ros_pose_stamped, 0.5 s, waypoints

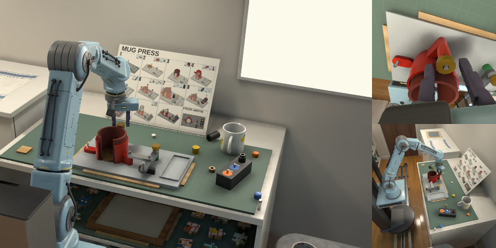R 561 25 976, 0 0 -100, 44 -90 0, 35. Base. Camera -823 -572 1762, 86 22 -46, 27 -96 5
pose: {position: {x: 0.5613, y: 0.0253, z: 0.9759}, orientation: {x: 0.974, y: 0.226, z: -0.002, w: 0.001}}
gripper: {position: 0.0355}
base: {forward: 0.0000, left: 0.0000, turn_left: 0.000}

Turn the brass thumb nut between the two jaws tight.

pose: {position: {x: 0.5591, y: 0.0197, z: 0.9765}, orientation: {x: 0.922, y: 0.387, z: -0.003, w: 0.001}}
gripper: {position: 0.0225}
